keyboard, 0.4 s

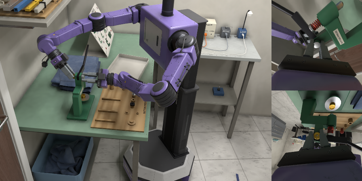R -314 814 1271, 62 74 -26, 9 27 96, 23. L -245 819 1265, -100 0 9, -7 67 -73, 22. Base. Camera 1027, 2 58 82, 100 -3 0

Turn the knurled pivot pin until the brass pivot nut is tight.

R> d1 r1 s1 z11 L> z14
